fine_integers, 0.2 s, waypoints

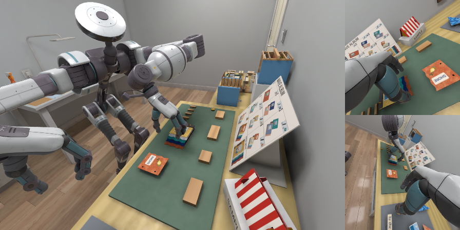R 697 -529 223, -1 0 -100, 34 94 -1, 53, tips 21 20 153, 30 93 155, 6 93 154. L 696 -154 96, 0 0 -100, -98 -20 0, 77, tips 22 -9 153, 30 -106 155, 6 -107 155. Camera 1048 -542 506, -54 65 -53, 80 60 -7
69729,-52937,22339,-5377,-30811,58,5302,2148,1953,15348,2953,9282,15464,571,9306,15437,69570,-15368,9648,24274,-19887,-18,7656,2153,-948,15341,2973,-10622,15465,576,-10666,15459

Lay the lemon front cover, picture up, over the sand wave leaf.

69686,-53141,22357,-5396,-30819,105,4495,2147,2357,15348,2953,8781,15464,571,8806,15437,69785,-20663,9462,24362,-19806,78,7693,2169,-903,15341,2971,-10648,15465,571,-10647,15457
